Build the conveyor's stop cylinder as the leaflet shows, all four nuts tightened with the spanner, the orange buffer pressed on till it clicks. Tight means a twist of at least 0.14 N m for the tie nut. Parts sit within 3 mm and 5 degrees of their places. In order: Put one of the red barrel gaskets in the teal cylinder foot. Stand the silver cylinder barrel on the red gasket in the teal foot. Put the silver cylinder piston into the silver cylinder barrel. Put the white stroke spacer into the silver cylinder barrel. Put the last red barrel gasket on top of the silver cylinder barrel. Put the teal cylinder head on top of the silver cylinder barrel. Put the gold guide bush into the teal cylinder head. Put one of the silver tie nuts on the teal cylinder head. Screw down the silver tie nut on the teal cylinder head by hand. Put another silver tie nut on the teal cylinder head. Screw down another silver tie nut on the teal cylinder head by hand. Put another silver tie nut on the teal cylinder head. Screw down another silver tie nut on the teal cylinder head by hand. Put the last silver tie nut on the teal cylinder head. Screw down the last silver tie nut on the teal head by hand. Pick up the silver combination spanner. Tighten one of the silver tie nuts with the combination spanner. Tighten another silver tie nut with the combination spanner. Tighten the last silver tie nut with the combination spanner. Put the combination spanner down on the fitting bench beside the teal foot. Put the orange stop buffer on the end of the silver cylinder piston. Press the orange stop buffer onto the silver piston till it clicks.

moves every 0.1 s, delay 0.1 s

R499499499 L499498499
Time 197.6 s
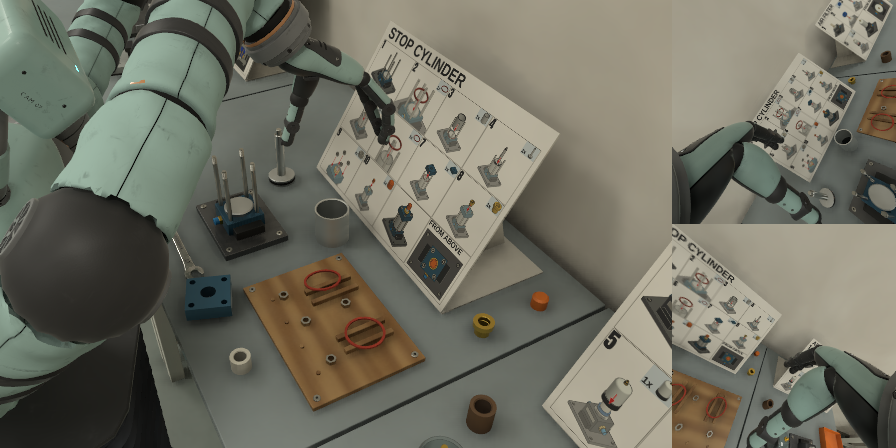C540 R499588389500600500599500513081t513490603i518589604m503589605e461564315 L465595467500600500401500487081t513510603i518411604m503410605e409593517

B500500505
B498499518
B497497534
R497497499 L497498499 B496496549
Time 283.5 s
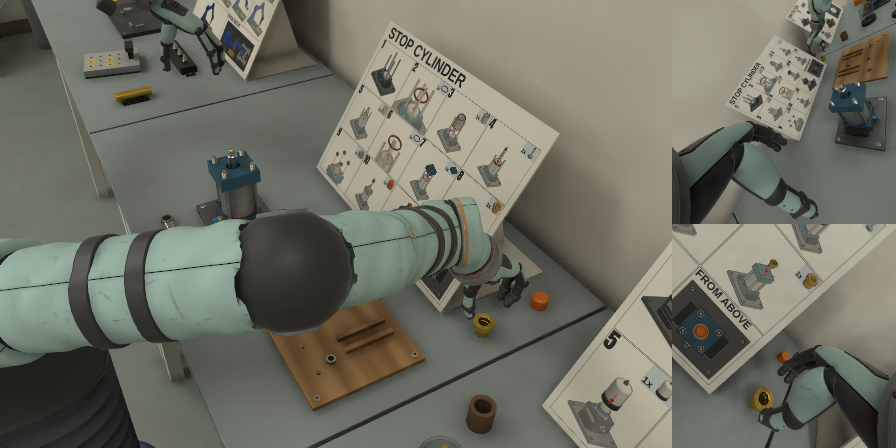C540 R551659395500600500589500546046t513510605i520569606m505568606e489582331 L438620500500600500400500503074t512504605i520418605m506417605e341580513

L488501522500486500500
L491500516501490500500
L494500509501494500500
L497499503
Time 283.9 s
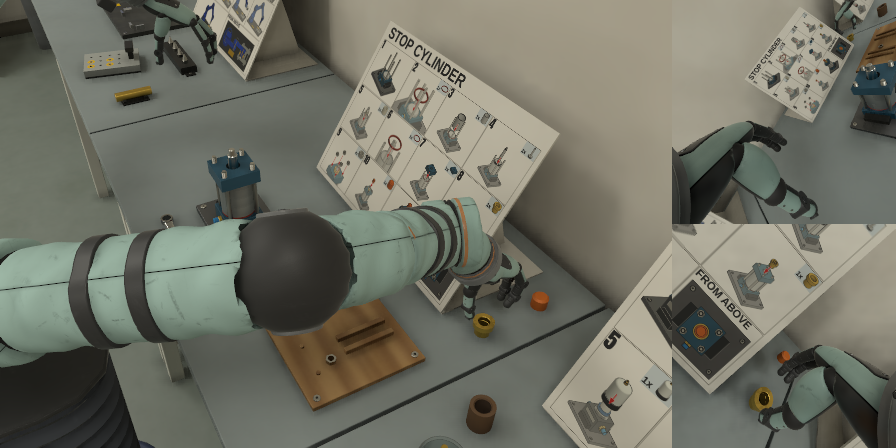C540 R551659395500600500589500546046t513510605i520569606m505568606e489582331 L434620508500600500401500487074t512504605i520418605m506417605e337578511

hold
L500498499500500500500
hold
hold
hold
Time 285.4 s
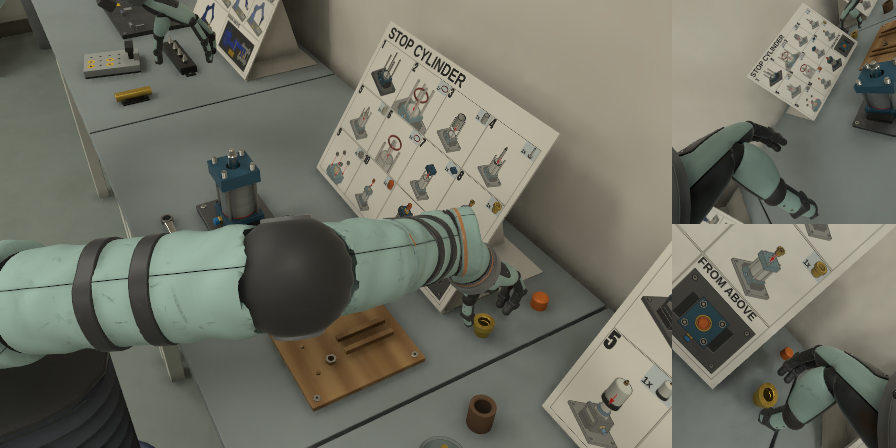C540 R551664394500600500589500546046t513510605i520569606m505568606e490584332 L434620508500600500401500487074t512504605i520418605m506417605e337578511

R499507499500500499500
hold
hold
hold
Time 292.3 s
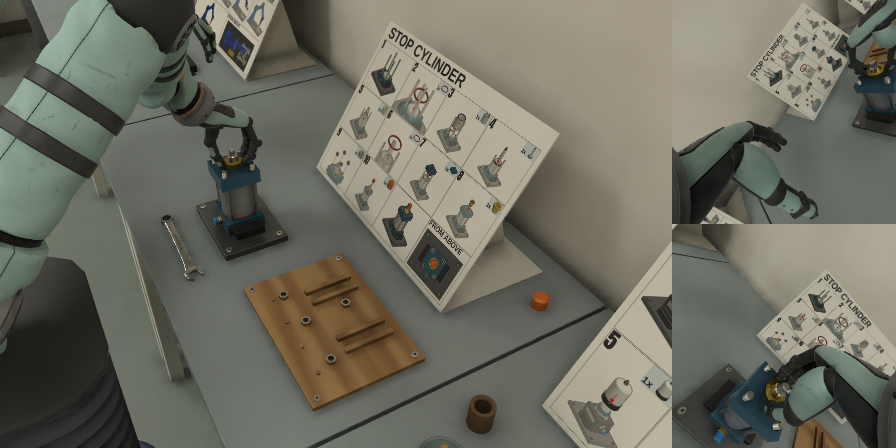C540 R459639455499600503589500546023t513519604i520556605m505555605e456552384 L434620508500600500401500487074t512504605i520418605m506417605e337578511

Rt500499500i500501500m500501500
Rt500499500i500502500
Rt500498500i500502500m500502500
Rt500498500i500503500m500503500
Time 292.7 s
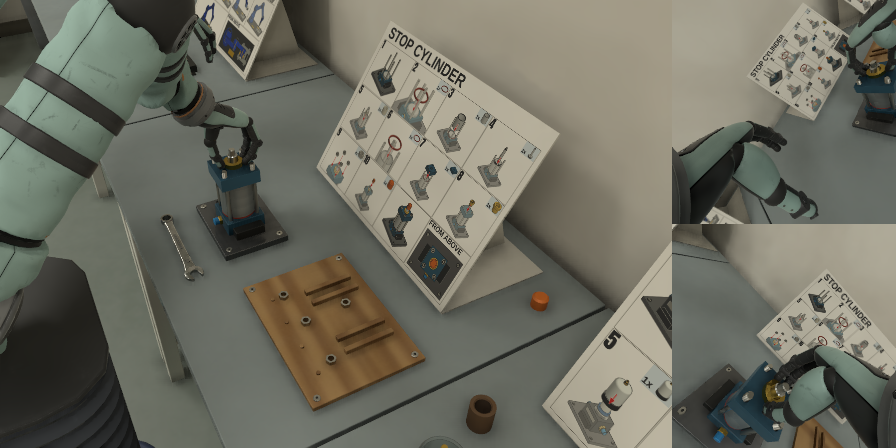C540 R459639455499600503589500546027t513518604i520558605m505556605e456552384 L434620508500600500401500487074t512504605i520418605m506417605e337578511

Rt500496500i500504500m500504500
Rt500497500i500504500m500506500
Rt500499500i500503500
Ri500502500
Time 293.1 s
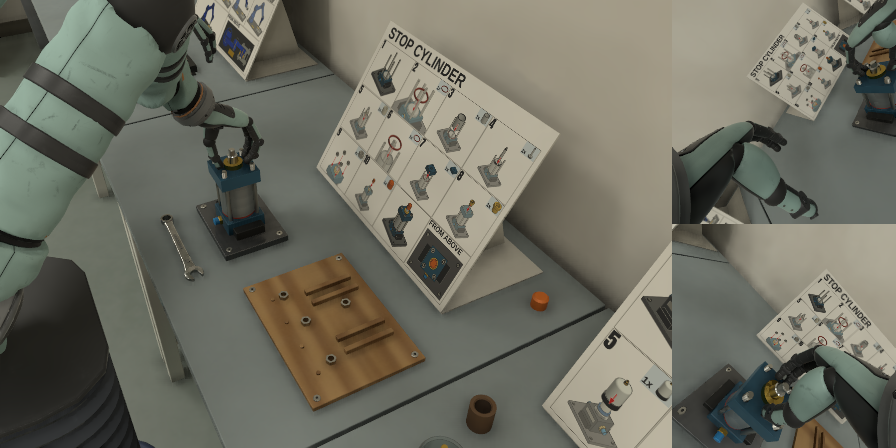C540 R459639455499600503589500546034t513515604i520562605m505561605e456552384 L434620508500600500401500487074t512504605i520418605m506417605e337578511

Rm500502500
hold
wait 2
Re517514498
Re533529495
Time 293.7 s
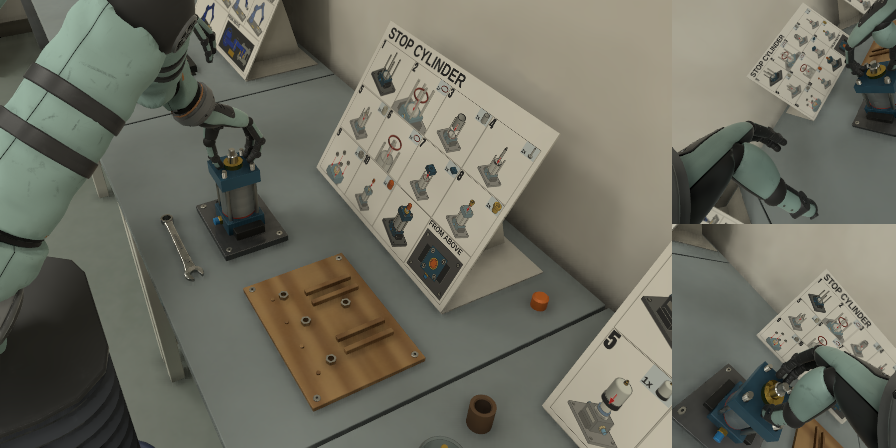C540 R459639455499600503589500546036t513515604i520563605m505564605e459554384 L434620508500600500401500487074t512504605i520418605m506417605e337578511

Re535535494
R500499499e532539495
Re528540496
Re523541497
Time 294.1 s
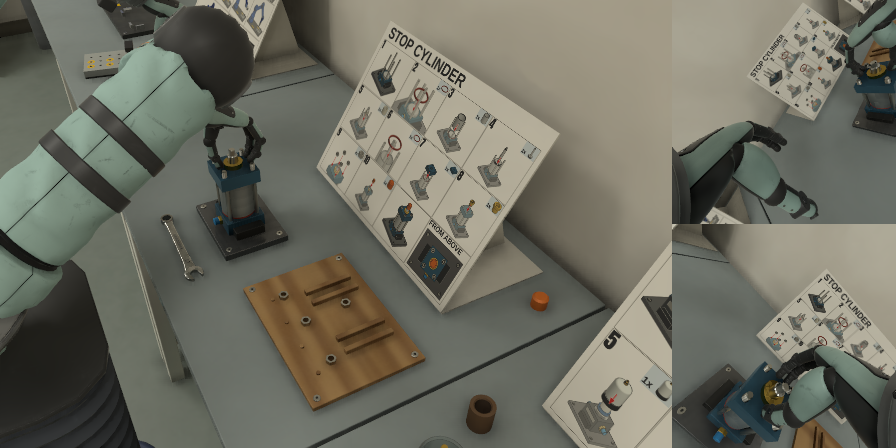C540 R460639455499600503589500546036t513515604i520563605m505564605e473570381 L434620508500600500401500487074t512504605i520418605m506417605e337578511

Re515532499
hold
hold
hold
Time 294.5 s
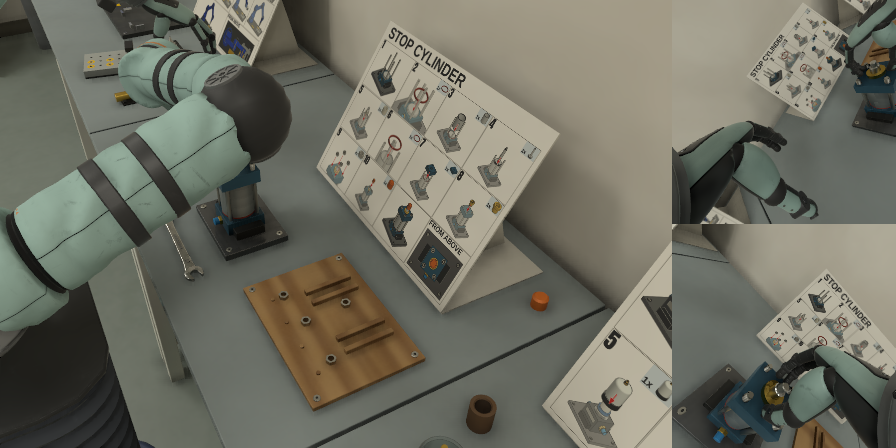C540 R459639456499600503589500546036t513515604i520563605m505564605e476577381 L434620508500600500401500487074t512504605i520418605m506417605e337578511

R499497498
R499492498
R501487497
R507482491500498500500
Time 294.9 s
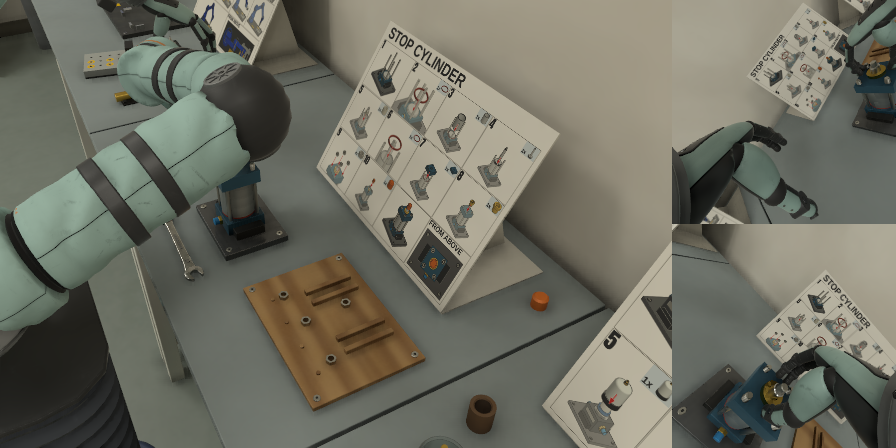C540 R459637455499600503589500546036t513515604i520563605m505564605e476576380 L434620508500600500401500487074t512504605i520418605m506417605e337578511

R514481483500495500500
R522495473500495500500
R528512466499495500500
R531519464499495500500
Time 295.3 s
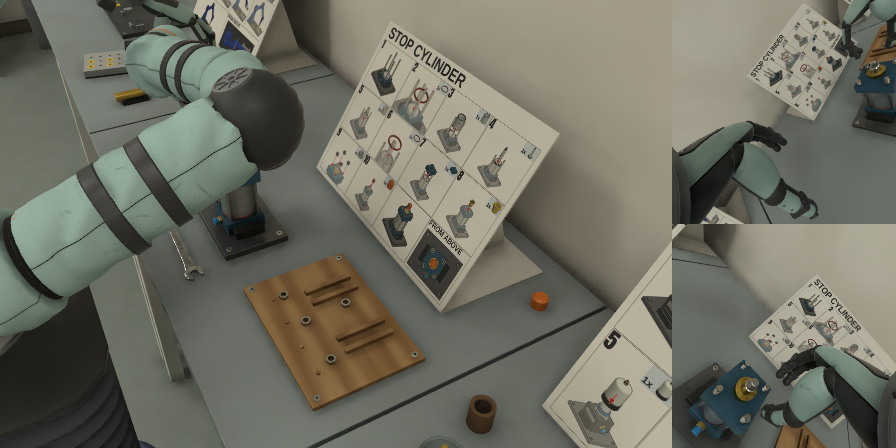C540 R469635445499600503585500552036t513515604i520563605m505564605e484577366 L434620508500600500401500487074t512504605i520418605m506417605e337578511

R531520464499496499500
R530521465499496499500
R529522465499495500500
R529523465500495500500
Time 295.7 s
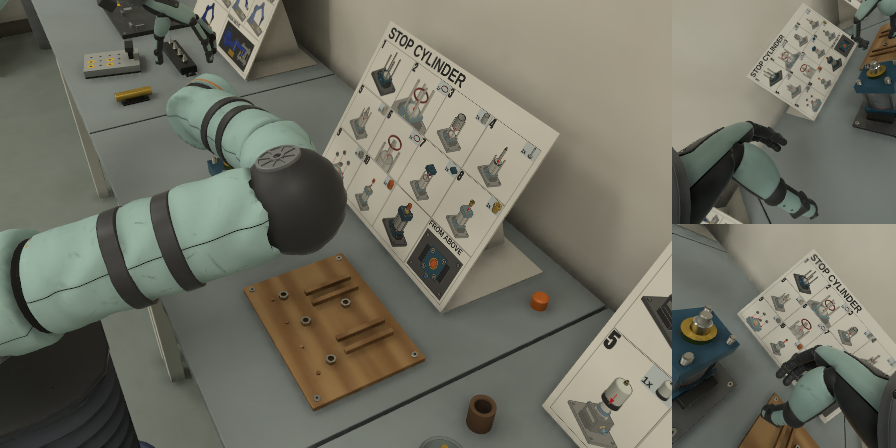C540 R481644431499600502582500558036t513515604i520563605m505564605e491586346 L434620508500600500401500487074t512504605i520418605m506417605e337578511

R529524466500496500500
R528526467499496500500
R527527468499495499500
R525525470500496499500
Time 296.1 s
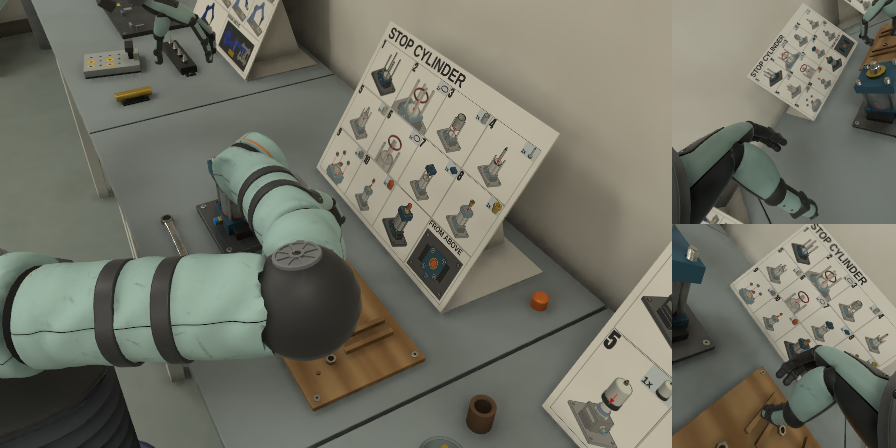C540 R494655416499600501577500564036t513515604i520563605m505564605e491595327 L434620508500600500401500487074t512504605i520418605m506417605e337578511

R522523474500497500500
R516517481500497500500
R509510488
hold
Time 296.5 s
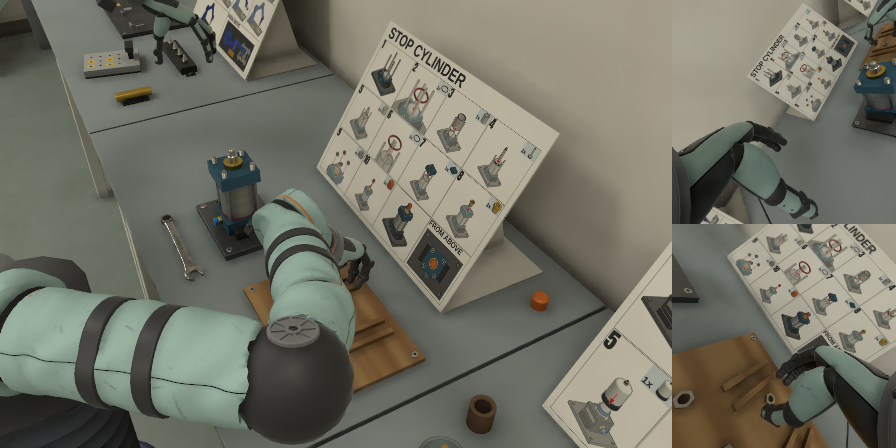C540 R503665406499600501574500568036t513515604i520563605m505564605e489600318 L434620508500600500401500487074t512504605i520418605m506417605e337578511

R500500498
hold
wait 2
Rt500497501i499504501m500496498
Rt500490501i498512501m499485490
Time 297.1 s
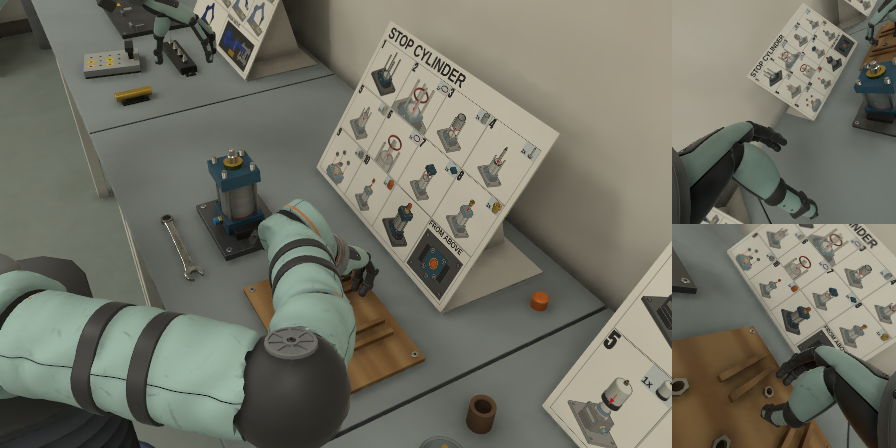C540 R503666406499600501574500567036t513515605i520564606m505563605e489600318 L434620508500600500401500487074t512504605i520418605m506417605e337578511

Rt500481500i496518500m499475473
Rt500478499i495521498m500478465
Rt500483498i495515497m501487471
Rm501497485
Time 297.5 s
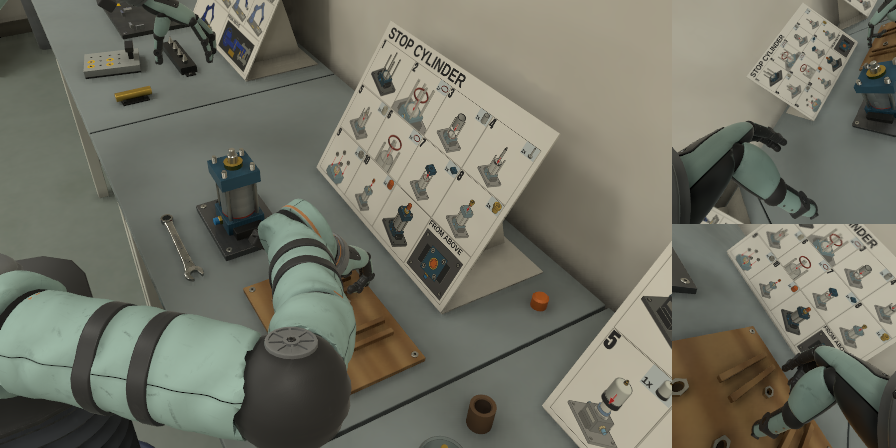C540 R503666406500600501574500567058t513491604i514588604m505536568e489600318 L434620508500600500401500487074t512504605i520418605m506417605e337578511

Rm501498494
Rm500500496
hold
hold
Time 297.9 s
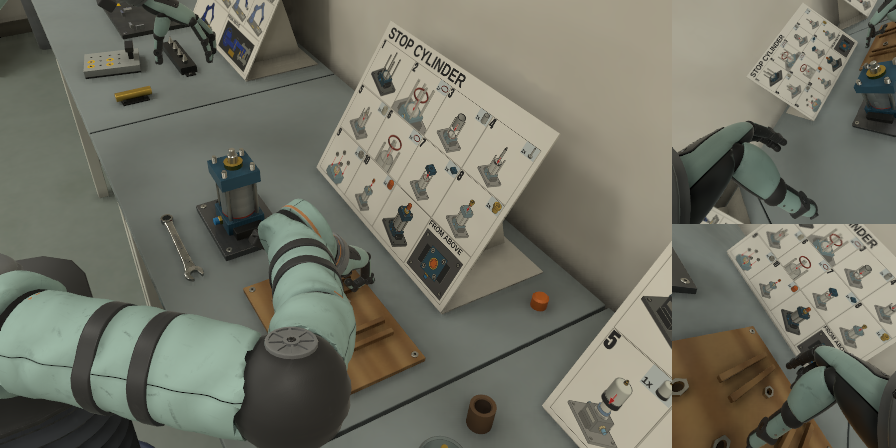C540 R503666406500600501574500567061t513490603i513589604m505536562e489600318 L434620508500600500401500487074t512504605i520418605m506417605e337578511

hold
hold
Rm500500499
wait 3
Rt500502501i499492502
Rt500508501i499487495
Rt500510498i499484490
Rt500512494i500488487
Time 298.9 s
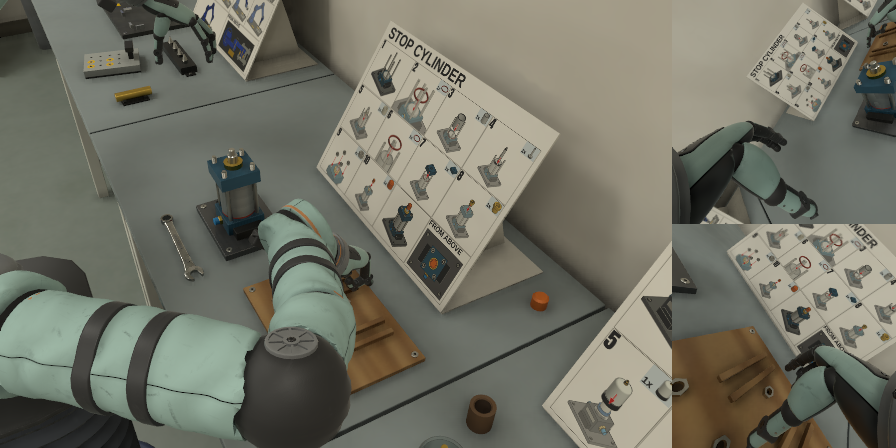C540 R503666406500600501574500567049t512494604i512575601m505536562e489600318 L434620508500600500401500487074t512504605i520418605m506417605e337578511

Ri501491491
Ri501490496
Rt501500491i501490499
Rt500501488i501495500
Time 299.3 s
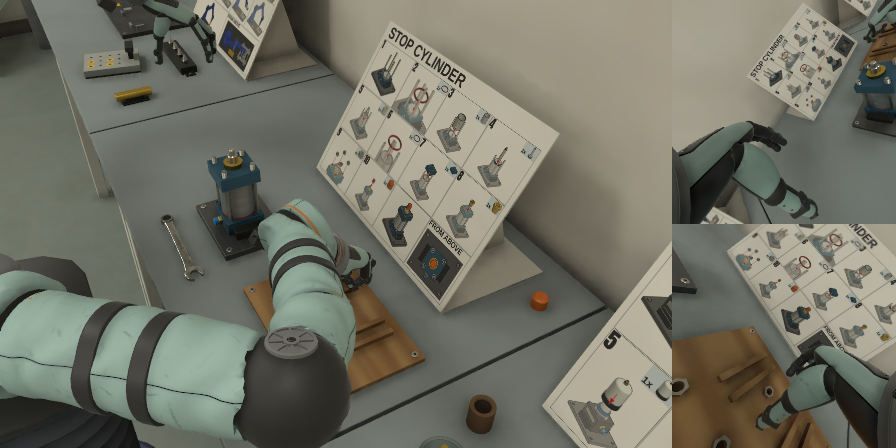C540 R503666406500600501574500567032t513506602i513564592m505536562e489600318 L434620508500600500401500487074t512504605i520418605m506417605e337578511

Rt500508491i501495500
Rt501510494
Rt501510497
hold
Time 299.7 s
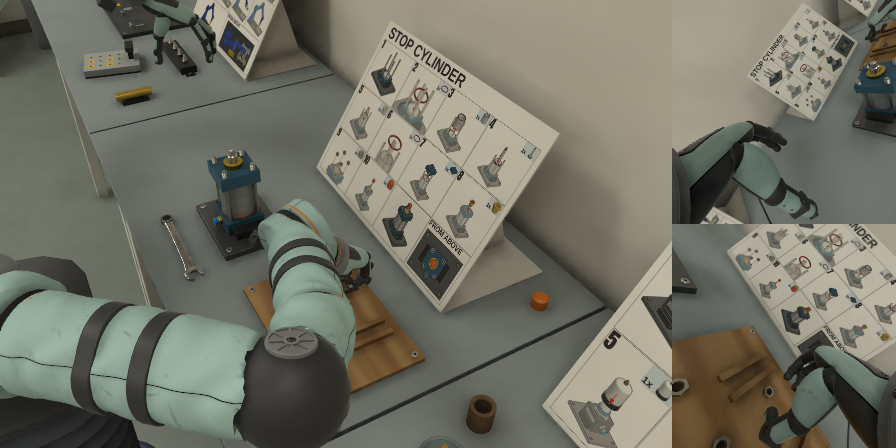C540 R503666406500600501574500567020t514515591i514558592m505536562e489600318 L434620508500600500401500487074t512504605i520418605m506417605e337578511

Ri500499500
hold
Rt500503500
Rt500500499i500498499
Rt500503499i500496499m500500499
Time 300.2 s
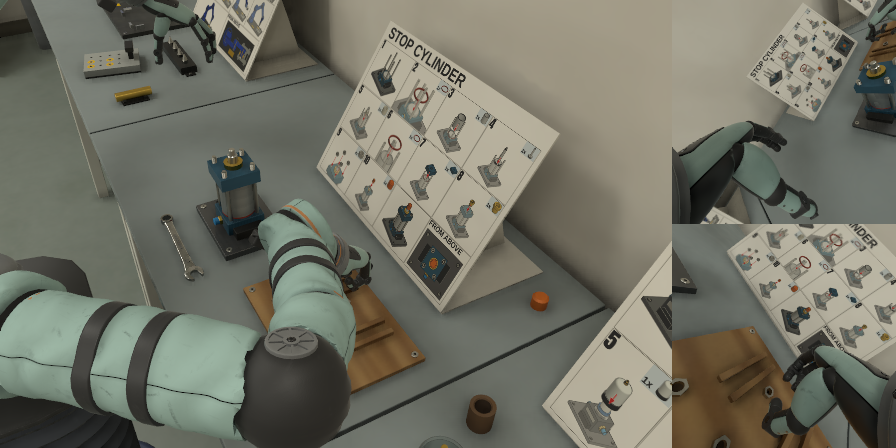C540 R503666406500600501574500567014t514520591i514557592m505536562e489600318 L434620508500600500401500487074t512504605i520418605m506417605e337578511

Rt500500499i500500499m500501500
Rt500502499i500499499
Rt500501500i499502500m500500501
Ri500501501
R500502500
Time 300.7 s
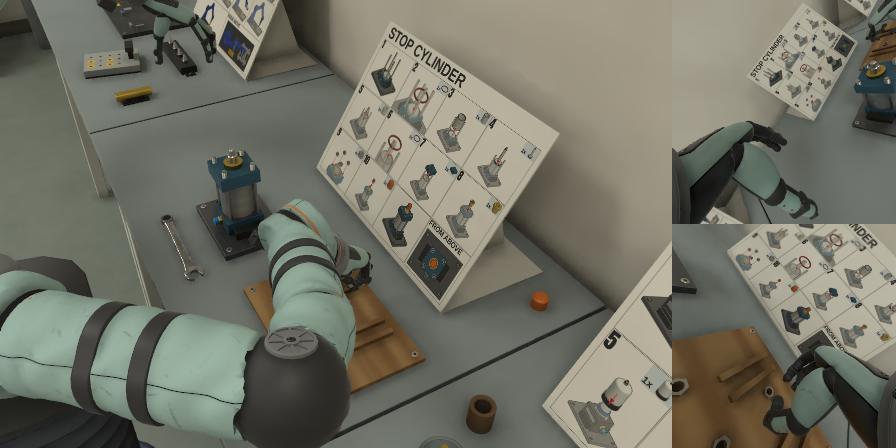C540 R503666406500600501574500567013t514521590i514557591m505537562e489600318 L434620508500600500401500487074t512504605i520418605m506417605e337578511

R500506500
R499509499499501499500
R498510499
R499509500
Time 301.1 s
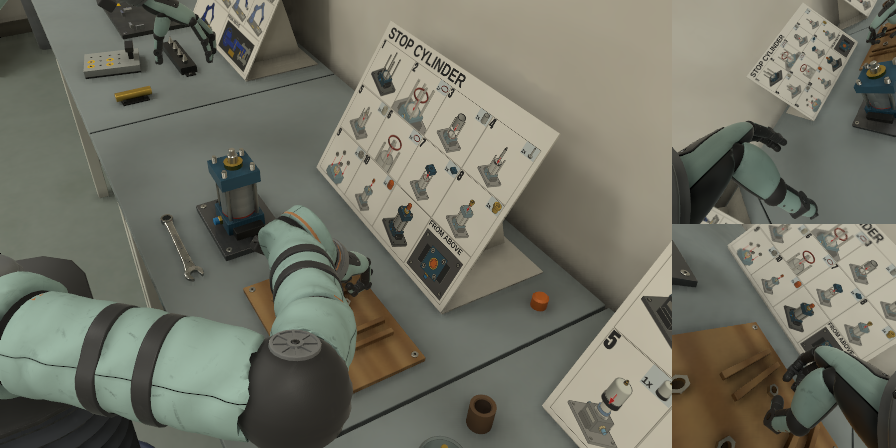C540 R503670406500600500574500567013t514522590i514557592m505536563e489603319 L434620508500600500401500487074t512504605i520418605m506417605e337578511

R500506499
R499502499
hold
R499499499
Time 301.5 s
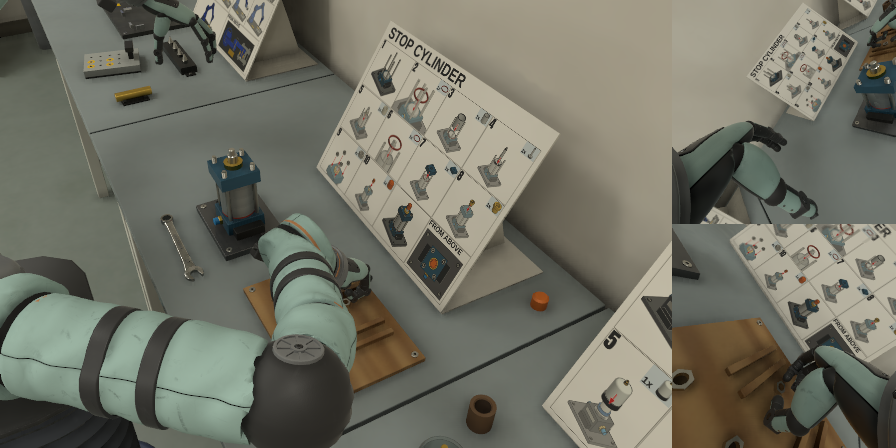C540 R503672406500600500574500567013t514522590i514557592m505536563e489604319 L434620508500600500401500487074t512504605i520418605m506417605e337578511

hold
Rt500502501i500497500
Rt501504500i501495500
Rt501504500
Rt500504500i500495500
Ri500495500
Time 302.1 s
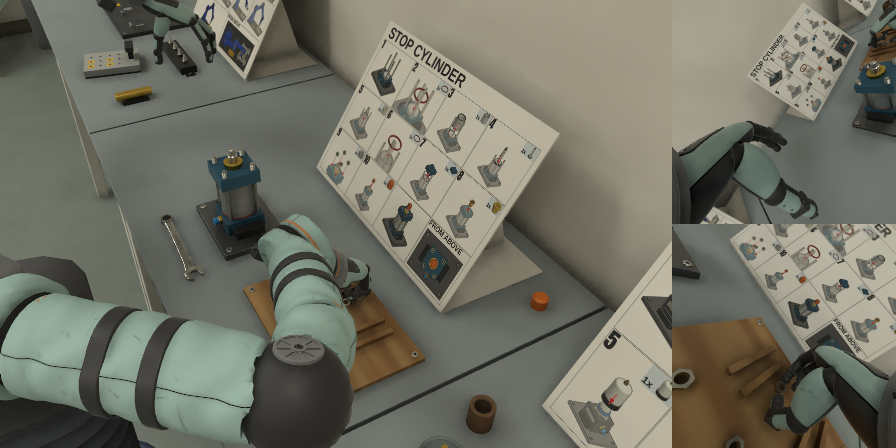C540 R503672406500600500574500567007t515525590i515553592m505536562e489604319 L434620508500600500401500487074t512504605i520418605m506417605e337578511

Rt500502500i500495500
Rt500502500i501495500
Rt500499499i500498499m500500499
Rm500500498
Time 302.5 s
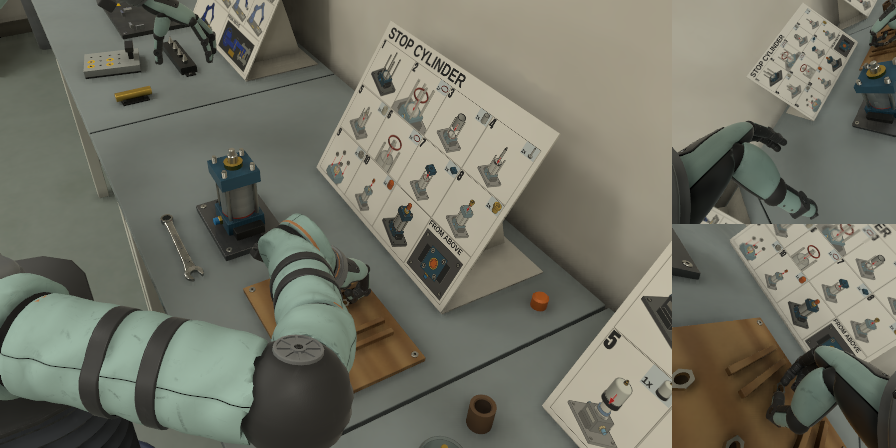C540 R503672406500600500574500567003t514526591i515549593m505536562e489604319 L434620508500600500401500487074t512504605i520418605m506417605e337578511

R500500499t500500499
Rt501503499i501498499m500500498
R499500499m500500498
hold
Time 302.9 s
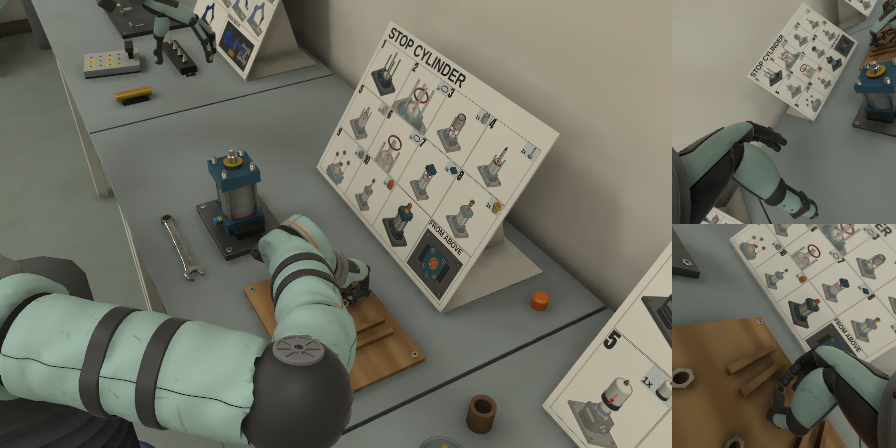C540 R503672406500600500574500567004t514526590i516548592m505536560e489604319 L434620508500600500401500487074t512504605i520418605m506417605e337578511

R499500500
Rt500502500m500500499
hold
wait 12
R499496499
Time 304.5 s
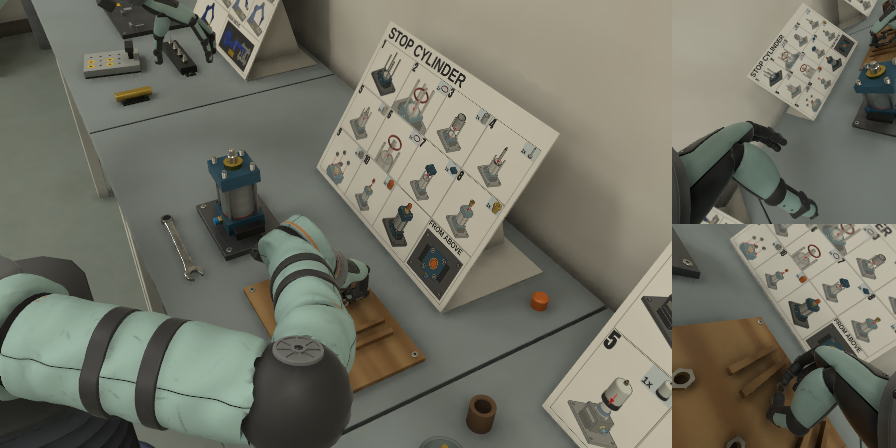C540 R503672406500600500574500567004t515526590i516548592m505536558e490604319 L434620508500600500401500487074t512504605i520418605m506417605e337578511

R499491499
R500487499500499500500
R499483501500498500500
R494476506500495500500i500498500
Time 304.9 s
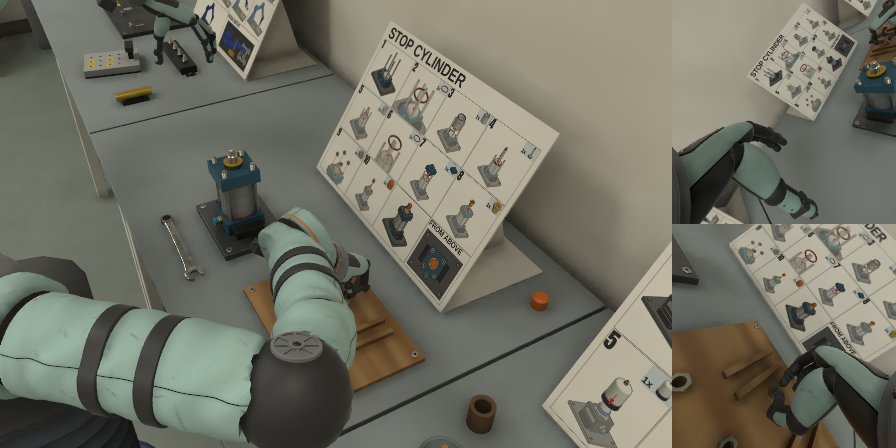C540 R503666407500600500573500569001t515528590i516547591m505536558e489601319 L434620508500600500401500487074t512504605i520418605m506417605e337578511

R488470514500492500500t500501500
R502506496500502500500t500505500i500496500m500500504
hold
Rt500505500i500497500
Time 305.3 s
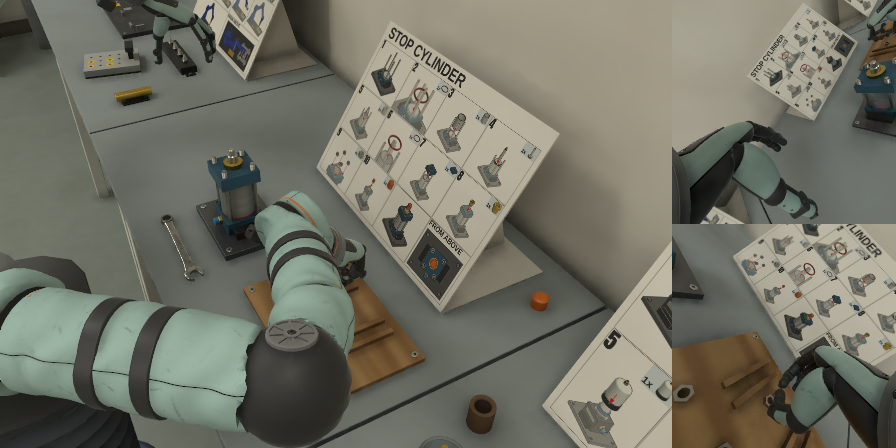C540 R503667407500600499573500569000t515531590i516544591m505536561e489601319 L434620508500600500401500487074t512504605i520418605m506417605e337578511

Rt500504500
Rt500504500
Rt500497500i499506500
Rt500491500i499512500
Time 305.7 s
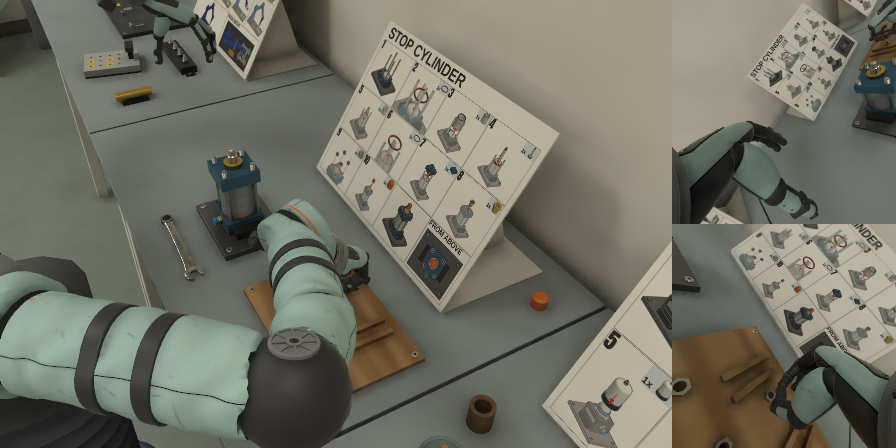C540 R503666407500600499573500569000t515532591i516546592m505536562e489601319 L434620508500600500401500487074t512504605i520418605m506417605e337578511

Rt499488500i498513500
hold
Rt500495500
hold
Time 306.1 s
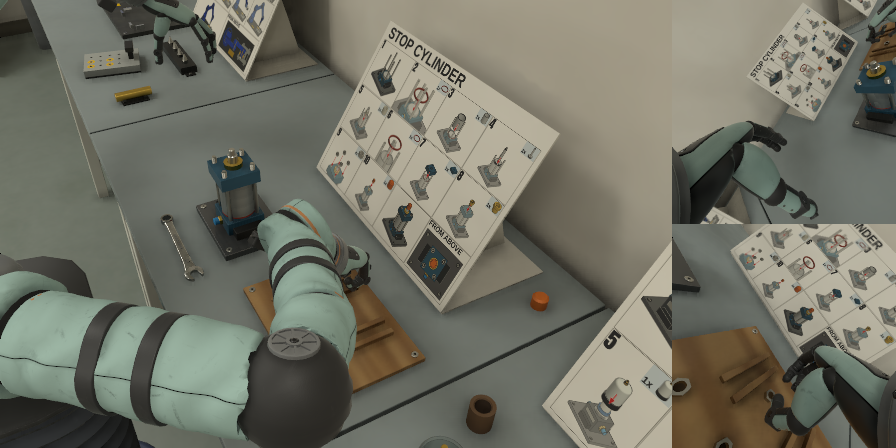C540 R503666406500600499573500569012t514522591i514557592m505536562e489601319 L434620508500600500401500487074t512504605i520418605m506417605e337578511

R499499499
R499502498500499500500
R499506497
R499509497501499500500
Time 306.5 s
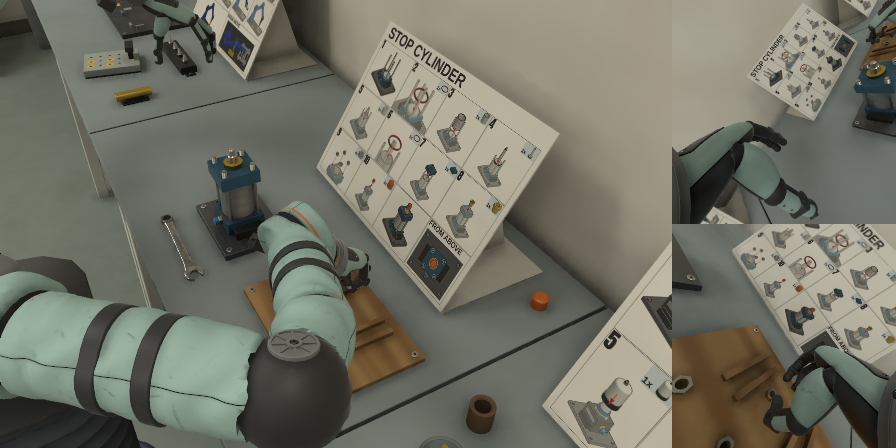C540 R503669406500600500572500569012t514522591i514557592m505536562e489602318 L434620508500600500401500487074t512504605i520418605m506417605e337578511

R499509497501498500500
R499508498
R499505499
hold
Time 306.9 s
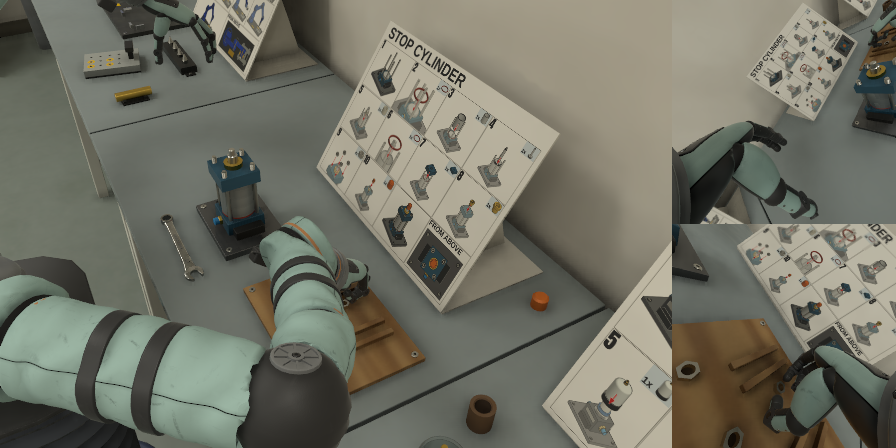C540 R502672406500600500571500570012t514522591i514557592m505536562e489604318 L434620508500600500401500487074t512504605i520418605m506417605e337578511

R499500499
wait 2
Rt500504500i500496500
R500499499t500505500i500495500
hold
Ri500495500
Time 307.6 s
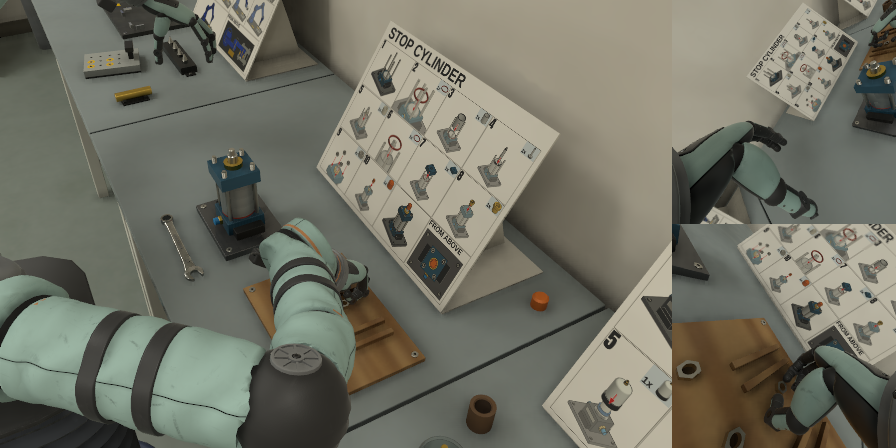C540 R503672406500600500571500570007t514525591i515554591m505536562e489605318 L434620508500600500401500487074t512504605i520418605m506417605e337578511

R499499499i500495500
Rt500501500
Ri500499500
Rt500500499i500499499m500500499
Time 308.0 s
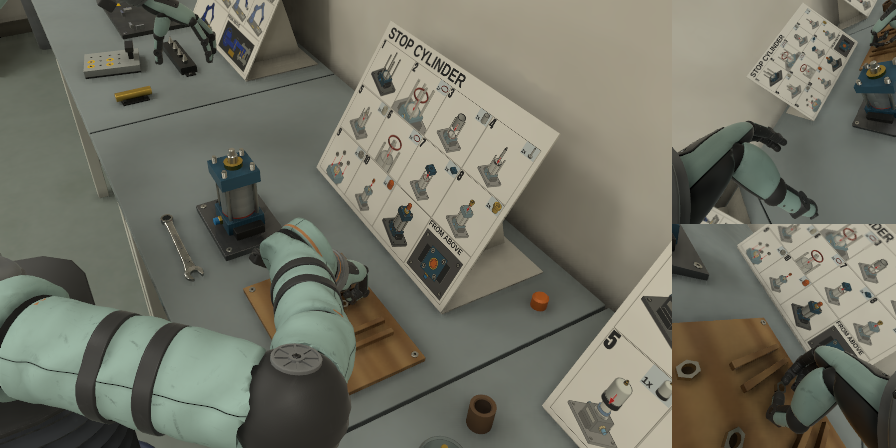C540 R502672406500600500571500570004t514526591i515550592m505536562e489605318 L434620508500600500401500487074t512504605i520418605m506417605e337578511

Rm500500498
R499500499t500501499i500498499
Ri500498500m500500498
Rm500500498
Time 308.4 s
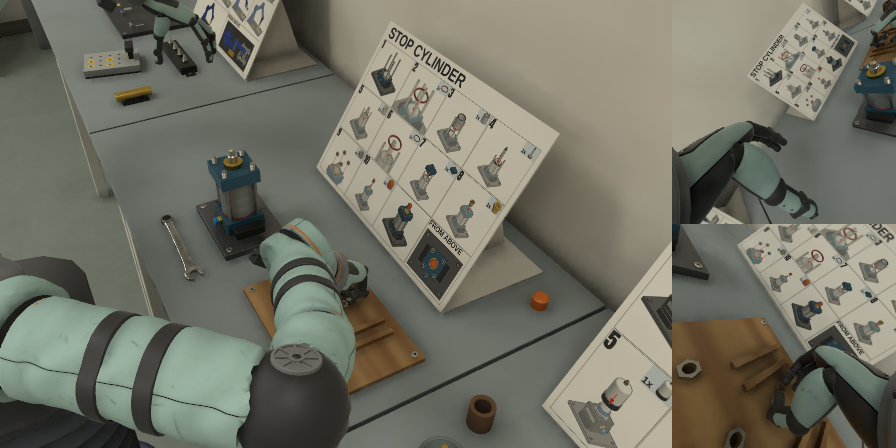C540 R502672406500600500571500570004t514526590i515549591m505536560e489605318 L434620508500600500401500487074t512504605i520418605m506417605e337578511

R500500499
hold
Rt501502500
hold
R499500499
hold
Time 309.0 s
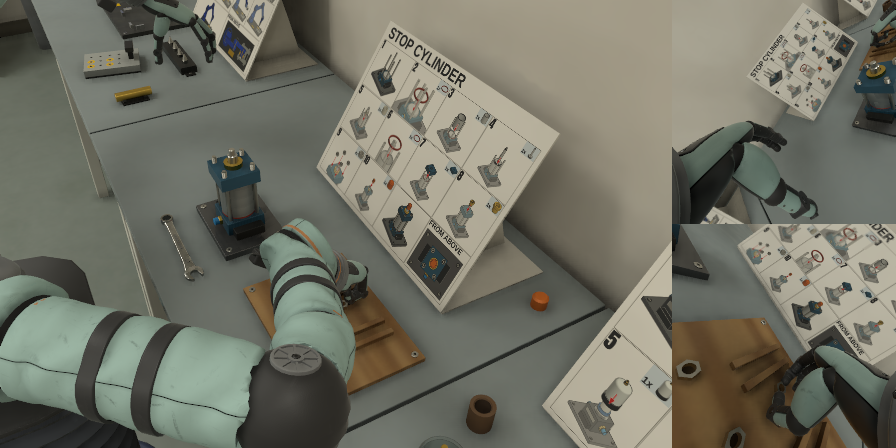C540 R502672406500600500571500570004t515527590i515549591m505536559e489605318 L434620508500600500401500487074t512504605i520418605m506417605e337578511

hold
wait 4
R500499499
hold
hold
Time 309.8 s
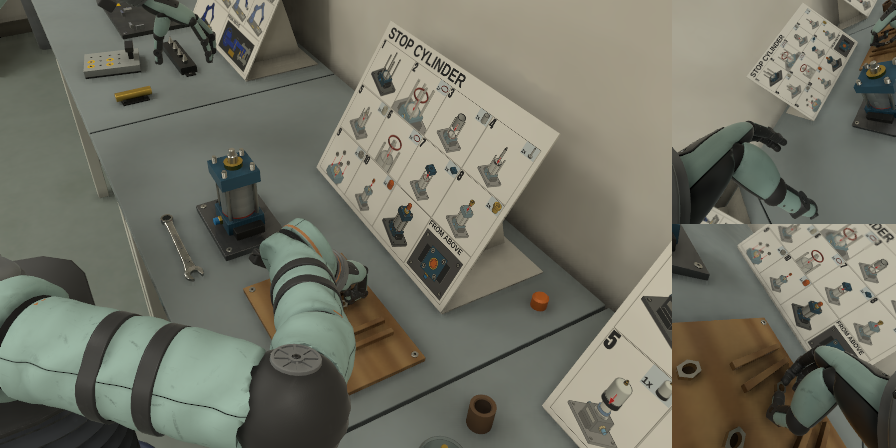C540 R503672406500600500571500570004t515526590i515549591m505536559e489605318 L434620508500600500401500487074t512504605i520418605m506417605e337578511

R499496499
R499492499
R499487500
R498483501500498500500
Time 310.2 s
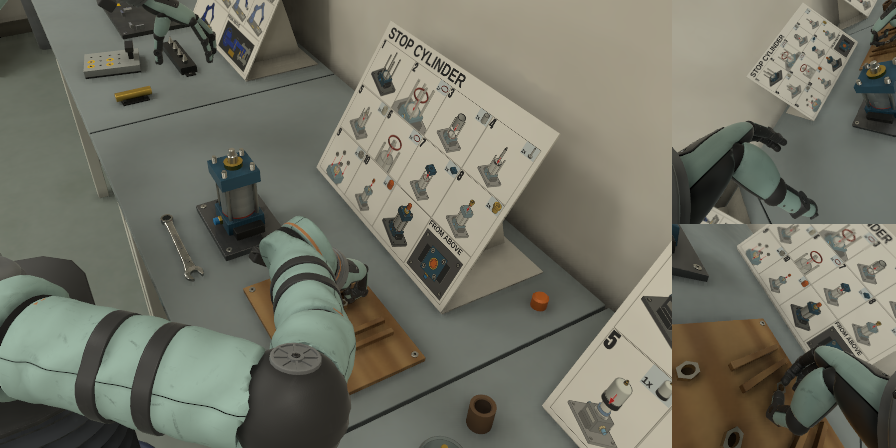C540 R502669406500600500571500570004t515527591i515549592m505536559e489603317 L434620508500600500401500487074t512504605i520418605m506417605e337578511

R494476507500495500500
R489470514500493500500
R481471524500492500500
R474474533500491500500
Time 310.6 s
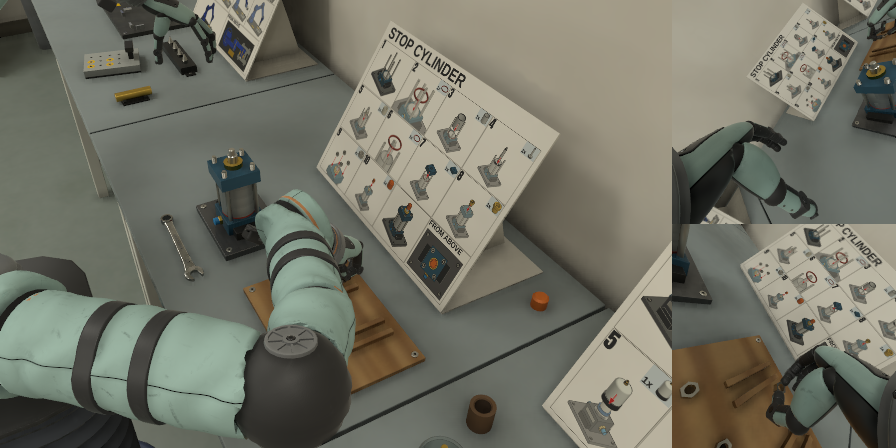C540 R499660410500600500565500576004t515527591i515549592m505536559e490598321 L434620508500600500401500487074t512504605i520418605m506417605e337578511

R472476536500491500500
R472476536500491500500
R472476536500491500500e502487537
R473476535500491500500
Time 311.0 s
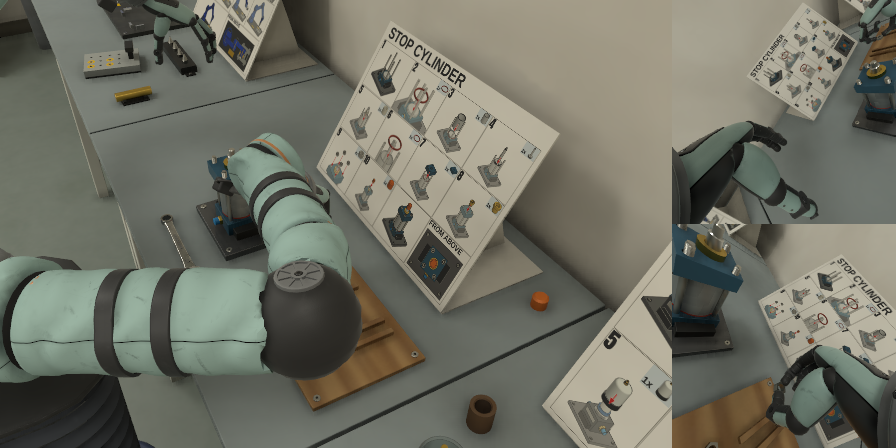C540 R487649427500600500554500584004t515527591i515549592m505536559e492593337 L434620508500600500401500487074t512504605i520418605m506417605e337578511

R472477535500491500500
R472477535501491500500
R473477535501491500500
R474479533501491501500
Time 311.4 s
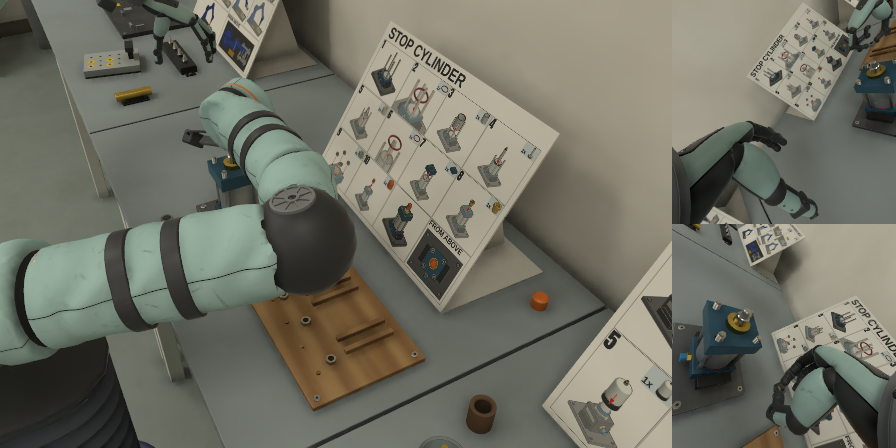C540 R475640443501600499542500591004t515527591i515549592m505536559e490587354 L434620508500600500401500487074t512504605i520418605m506417605e337578511

R480489525501492501500
R487500516501493500500
R494506507
R498507500
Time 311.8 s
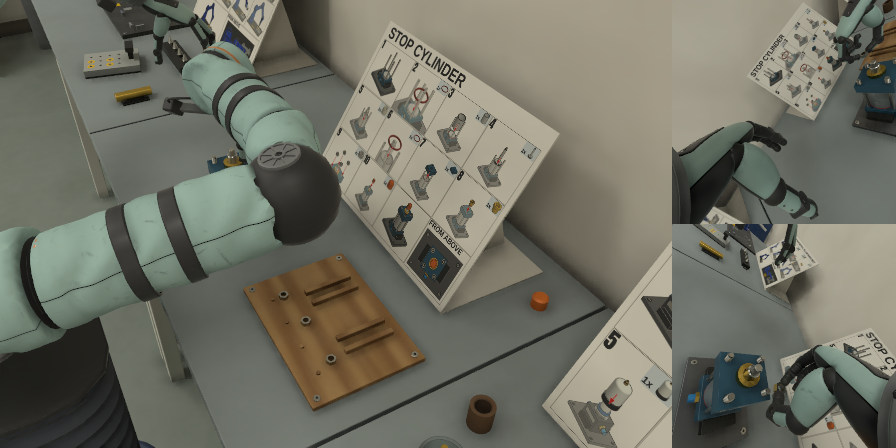C540 R467637454500600500531500595004t515527591i515549592m505536559e488588362 L434620508500600500401500487074t512504605i520418605m506417605e337578511

R500504498
hold
hold
R500500497
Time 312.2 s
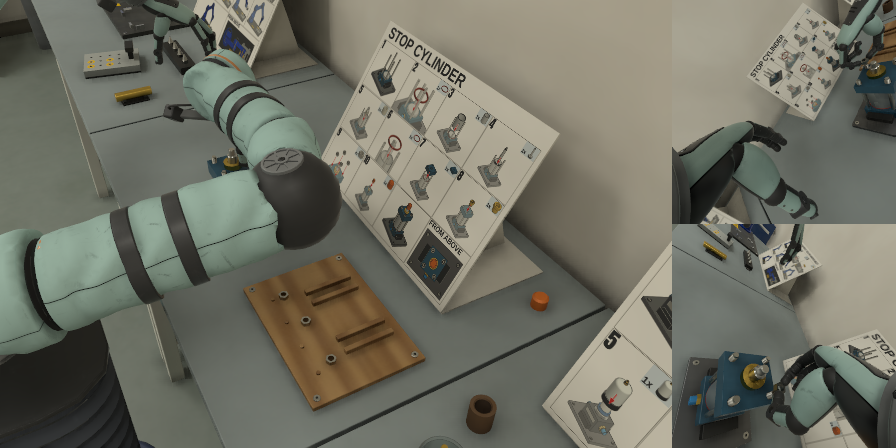C540 R467639454500600500531500595004t515527591i515549592m505536559e488589362 L434620508500600500401500487074t512504605i520418605m506417605e337578511

R500503496500499500500
R500505497
R500505498
R500504499
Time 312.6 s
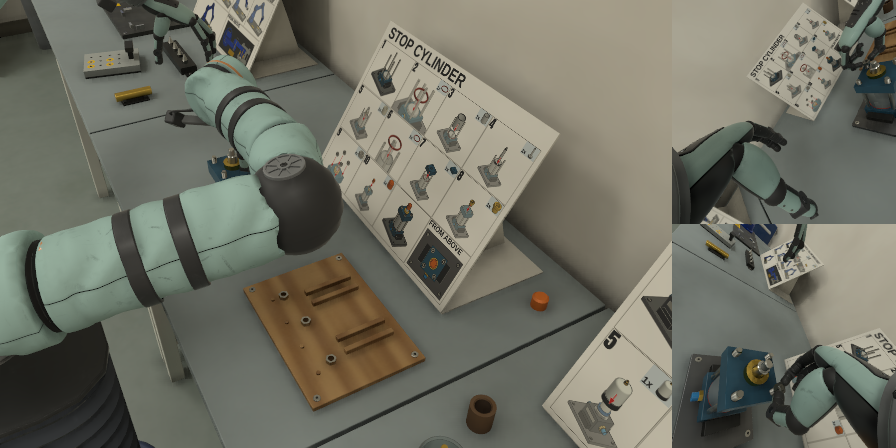C540 R468642453500600500530500595004t515527591i515549592m505536559e488591362 L434620508500600500401500487074t512504605i520418605m506417605e337578511

R499503499
R499501498
R499500498
hold
